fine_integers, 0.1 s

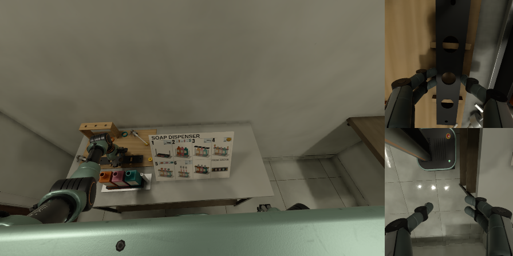R 129 -303 957, 0 0 -100, 100 0 0, 59, tips 0 -39 145, 12 38 146, -12 38 146. L 493 413 831, 2 0 -100, -100 -1 -2, 42, tips 0 30 145, 12 -30 147, -12 -30 147. Base. Camera 123 -3 1685, 56 -3 -83, -5 -100 0
12931,-30288,95746,22189,22195,-16,5948,0,-3866,14539,1152,3792,14642,-1152,3792,14642,49292,41280,83069,-22183,22048,-168,4238,0,2982,14537,1151,-2969,14653,-1152,-2964,14664,0,0,0

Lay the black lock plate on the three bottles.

12935,-30277,95749,22186,22194,-21,6013,0,-3898,14542,1152,3899,14660,-1152,3899,14660,49386,41279,83077,-22183,22048,-167,2738,0,1012,13941,1151,-1418,14327,-1152,-1311,14271,5,-2,0
